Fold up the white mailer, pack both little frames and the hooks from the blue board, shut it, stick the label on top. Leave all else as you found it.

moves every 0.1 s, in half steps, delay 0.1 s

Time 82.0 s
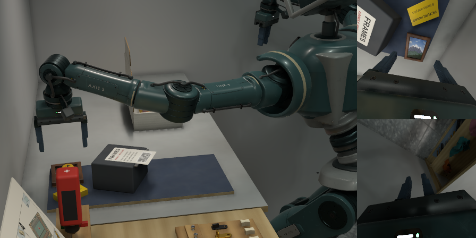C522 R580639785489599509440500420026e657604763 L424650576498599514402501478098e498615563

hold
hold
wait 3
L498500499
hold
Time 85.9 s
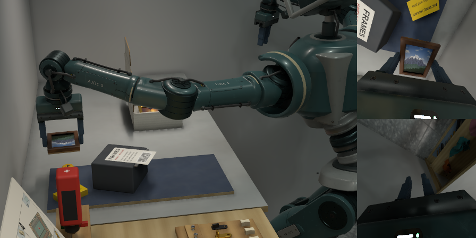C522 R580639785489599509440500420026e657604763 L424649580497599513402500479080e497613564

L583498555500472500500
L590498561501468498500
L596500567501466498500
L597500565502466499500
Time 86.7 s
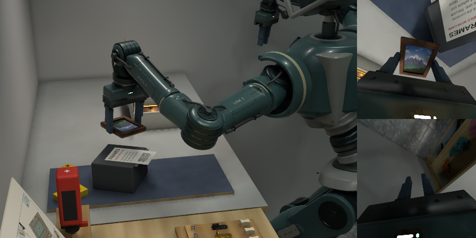C522 R580639785489599509440500420026e657604763 L463649606490599510423499436080e512625548

L594500568501466498500
L592500576501464498500
L577502584501462498500
L557504598501462498500
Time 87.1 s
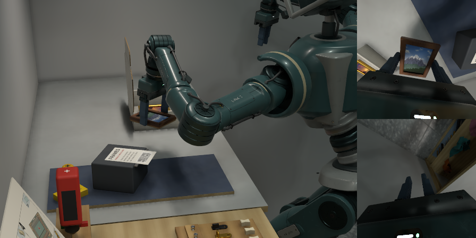C522 R580639784489599509440500420026e657604763 L482649621488599508442499419080e510623549

L531504609501464498500
L507504616501466498500e432444596
L488504617502468499500e442444605
L480504615502468501500
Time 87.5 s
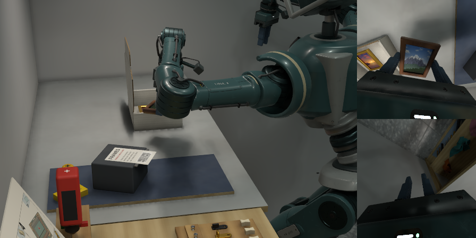C522 R580639785489599509440500420026e657604763 L487650644487599504465499406080e497613566

L478506616502468501500
L476506616502470501500
L476504616502470501500
L476504616502470501500
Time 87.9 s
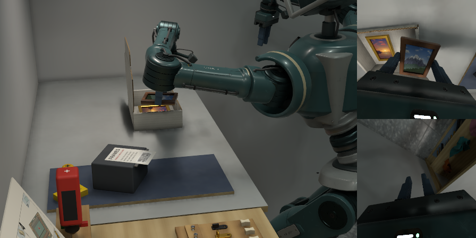C522 R580639785489599509440500420026e657604763 L483651669487599501488500401080e488605590

L476506616499468502500e499480622
L474508615499468502500
L477528595502474501500
L482568561502484501500
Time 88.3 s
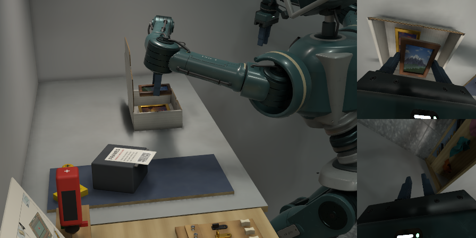C522 R580639785489599509439500420026e657604763 L478652693487599498511499401080e487601616

L484588529502492501500
L491580510
L495550503
L498522499
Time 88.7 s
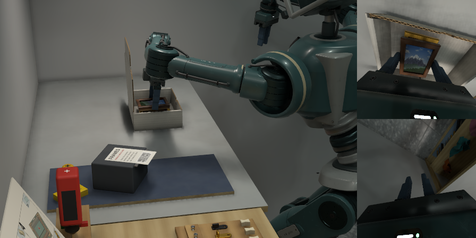C522 R580639785489599509440500420026e657604763 L475668699487599498517500401080e487608625

hold
hold
L500502500500500500511
hold
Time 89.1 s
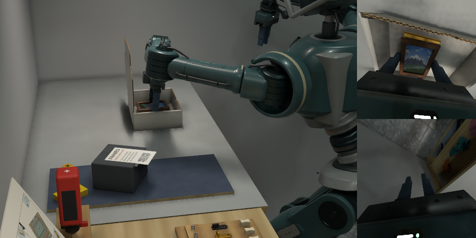C522 R580639785489599509440500420026e657604763 L475669699487599498517500401080e487610625

hold
hold
L500492500e502488501
L504450501
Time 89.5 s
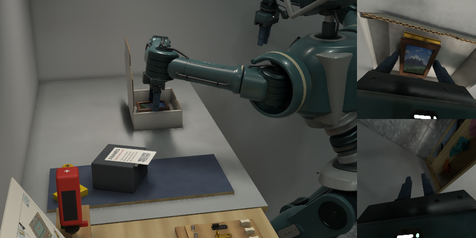C522 R580639785489599509440500420026e657604763 L475670699487599498517500401091e487610625

L507408496500500500469
L514404471500498500500
L518426441500494500500
L519458410500488500500e495478416
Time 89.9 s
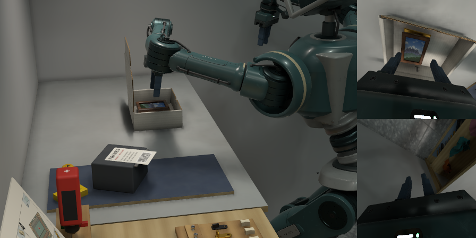C522 R580639785489599509440500420026e657604763 L478653695486599498518500402071e488603623

L522486392498486499500
L524498384498486499500
L523500382498486499500
L523500380498486499500
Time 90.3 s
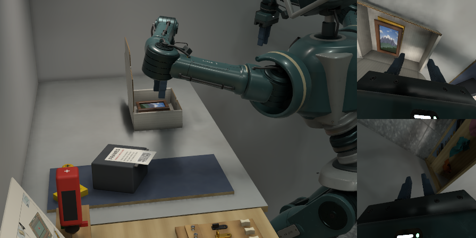C522 R580639785489599509440500420026e657604763 L482649672486599497527501404060e487601602

L523500382500486500500
L523500380500486500500
L521498381498486499500
L512500381498486499500
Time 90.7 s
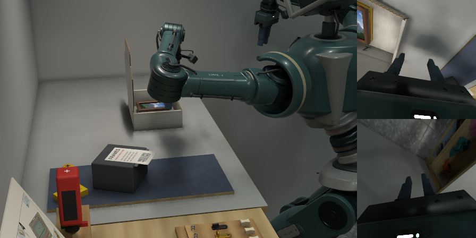C522 R580639785489599509440500420026e657604763 L487649646486599496537501407060e491607578

L498500382499486498500
L478500385499486498500
L459500390498488499500
L442502398498488501500
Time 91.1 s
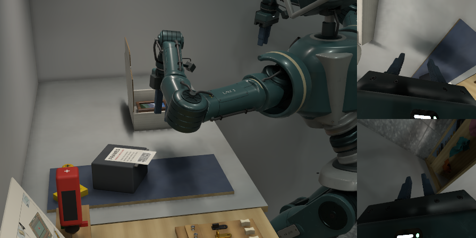C522 R580639784489599509440500420026e657604763 L485649621488599494546501411060e503618557

L428502403498488499500e543536464
L421502405498488499500e532528473
L420502409499488502500e523520483
L421502407498488501500e518508486
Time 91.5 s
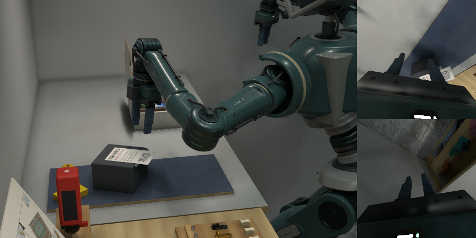C522 R580639784489599509440500420026e657604763 L470649601489599493554500416060e513626548

L419502406498488499500
L419504406498490499500
L419502406499490502500
L419502406499488502500
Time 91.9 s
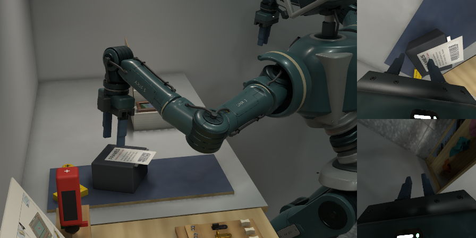C522 R580639785489599509440500420026e657604763 L453650581490599493560500420060e515626546

L421502407498488501500
L424502412498490501500
L432502420498490501500
L455502445
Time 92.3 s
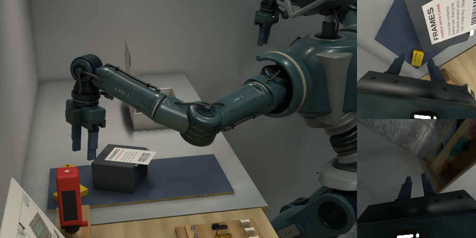C522 R580639785489599509440500420026e657604763 L438650562491599492567500425060e511623549

L477502471
L490500489498498501500
hold
hold
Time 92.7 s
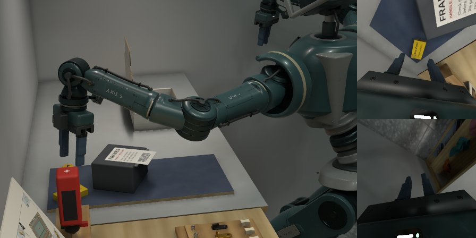C522 R580639785489599509440500420026e657604763 L433650557491599491569500427060e508621551

hold
L495534488
L493568480500498500500
L493586480500496500500
L495580486
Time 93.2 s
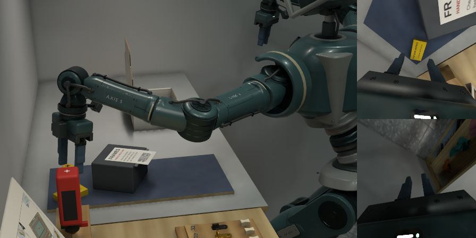C522 R580639785489599509440500420026e657604763 L432657555491599490569500428060e509622550

L500564494
L501546498e507512498
L500522500
hold
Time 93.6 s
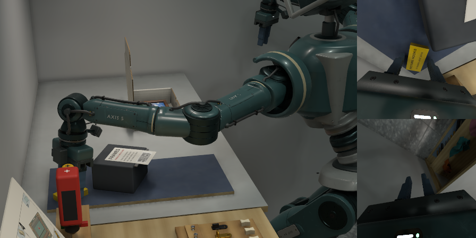C522 R580639785489599509439500420026e657605763 L431671553490599490570500428060e511623549

hold
L500500500500500500479
hold
hold
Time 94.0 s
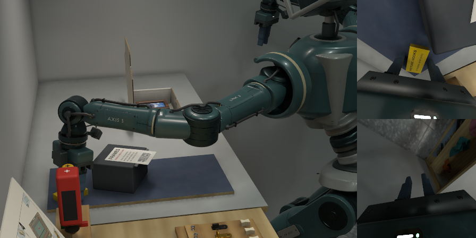C522 R580638785489599509440500420026e657605763 L431672553490599490570500428056e511624549

hold
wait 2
L500498500500500500497
L500494500
L500484500
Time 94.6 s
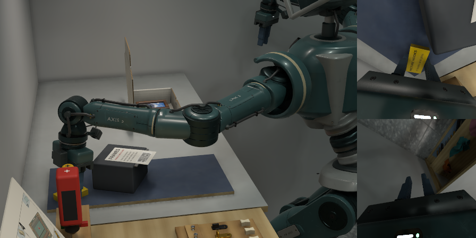C522 R580639785489599509440500420026e657605763 L431672553490599490570500428041e511624549

L499450502
L499416502
L500402500
L500406500
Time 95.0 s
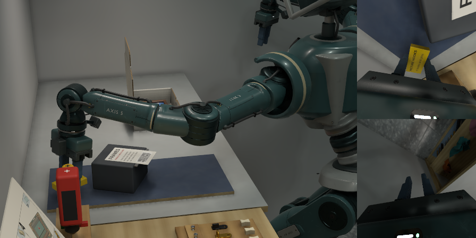C522 R580639785489599509440500420026e656605763 L431662553490599490570500428041e510623550

L500442500
hold
hold
hold
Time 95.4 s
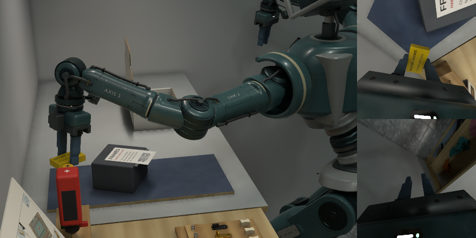C522 R580639785489599509440500420026e657605763 L432649553490599491570500428041e507621552

L530500537500504500500
L559500573500510500500
L572500587500512500500
L572500587500510500500e528520480
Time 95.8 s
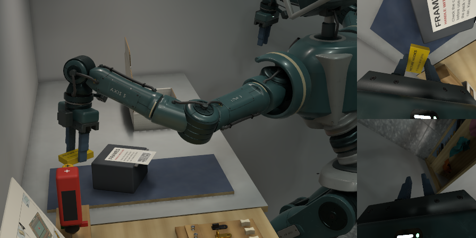C522 R580639784489599509440500420026e656605763 L438649561490599490567500426041e511623549

L574502590501510498500e520520487
L572500587502512499500e510514494
L574500590502512499500e508502494
L574500588501512498500e503492497
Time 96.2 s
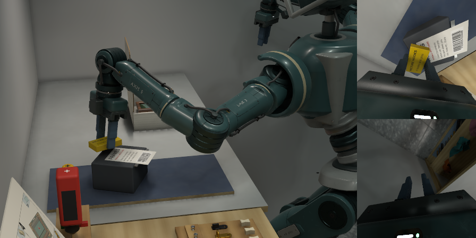C522 R580639784489599509440500420026e657604763 L453649579488599491561500421041e515627546

L574502590501512498500
L574500590502512499500
L574500590502512499500
L572500589501512498500
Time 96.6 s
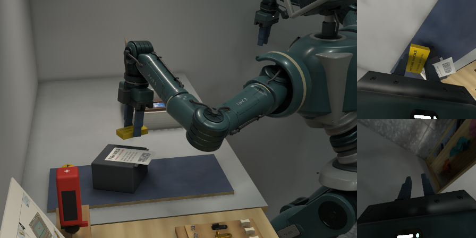C522 R580639785489599509440500420026e657604763 L469649598488599492554500416041e515625546

L569502592501512498500
L564502593501512498500
L553502599501512498500
L536502607502514499500
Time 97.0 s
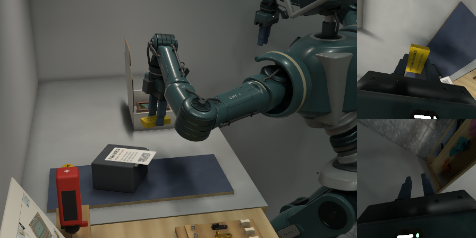C522 R580639785489599509440500420026e657604763 L483649617487599493546500411041e507620552

L517504610502516499500e442460580
L499506614501518498500e445454591
L485506612500518500500
L479506610502518501500
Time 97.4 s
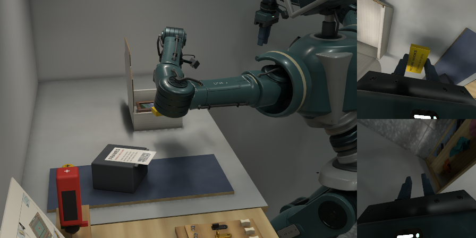C522 R580639784489599509440500420026e657604763 L488650640487599495535500406041e494612570

L476506609502516501500
L476510609502516501500
L476522607502516501500
L476538593500514500500e488498584
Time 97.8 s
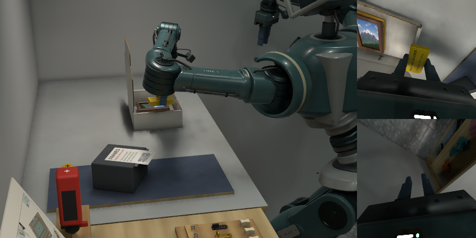C522 R580638784489599509440500420026e657604763 L483651664487599496523500403041e487607592

L481568555500510500500e492518547
L489592520502504501500e493540513
L493588502
L496566499
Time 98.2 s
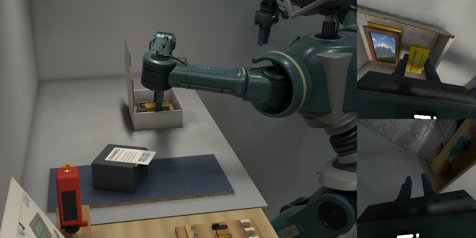C522 R580639785489599509440500420026e657604763 L480665677487599497516499401041e485611604

L498534499
hold
hold
R500500500495538503538 L498502499500500500511
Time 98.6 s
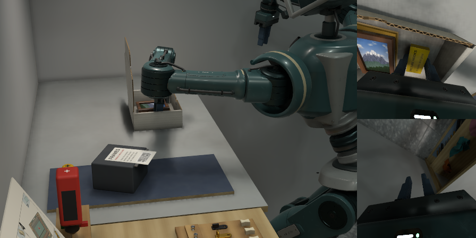C522 R580639784489599509440500420026e657604763 L479673677486599498516500401041e484615603

R500500500490576506500 L500494500
R500500500489592510500 L502456501
R500500500489592510500 L506410502
R500500500490594508500 L510390503
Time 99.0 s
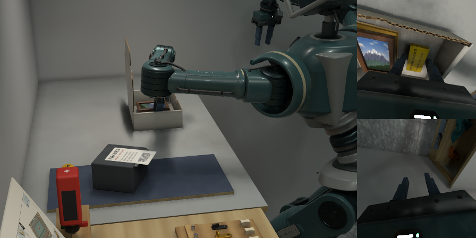C522 R580639785489599509411494454047e657604763 L479670677487599498517500401052e485613603

R500500500488592507500e501492498 L515396504500504500512e507456506
R500500500487592509500 L527416509499518502500e507460512
R500498500489592510500 L542436513500534506500e506470510
R500500500490592508500 L554458516502544509500e505478512
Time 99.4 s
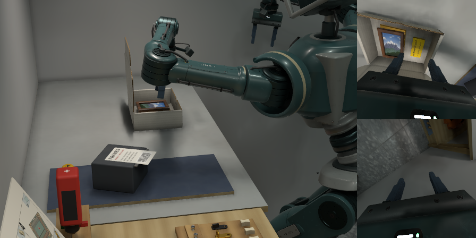C522 R580639784489599508404487523064e657603763 L483648678486599499511501401064e486605605

R500500500490592508500 L559466520502548509500
R500500500487592509500 L561468520502550509500
R500500500487592509500 L561468520502550507500
R500500500490594508500 L561466520502552507500
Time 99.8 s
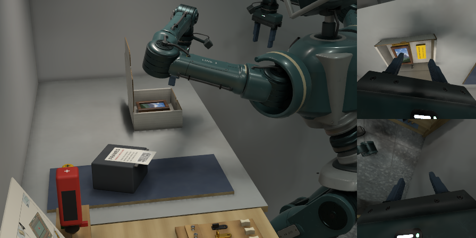C522 R580639785489599509441486579064e657603763 L495640682480598506476501403064e487600608

R500500500490586506500e501492498 L557468519500548506500
R500500500493552504500 L536482512501528504500
R500500500497520503500
hold
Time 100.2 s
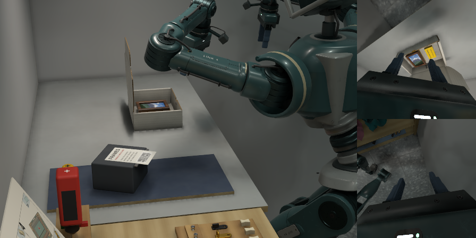C522 R580639785489599508494491599064e657602763 L507634686478597514447500415064e488597611

L498500499500500500500
hold
B500500501
B501498506
B502496515
